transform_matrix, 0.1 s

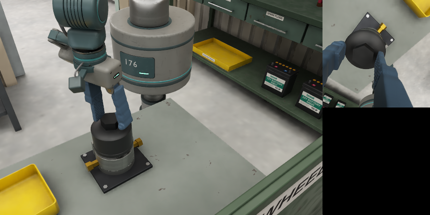R 592 117 154, -1 0 -100, -13 -99 0, 60. Base. Camera 998 423 567, -73 -28 -62, -36 93 1
matrix: 0.992 -0.128 -0.007 0.592 -0.128 -0.992 0.002 0.117 -0.007 -0.001 -1.000 0.154; gripper: 0.060
base: 0.000 0.000 0.000

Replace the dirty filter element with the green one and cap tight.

matrix: 0.907 -0.420 -0.007 0.584 -0.420 -0.907 0.003 0.117 -0.008 0.000 -1.000 0.155
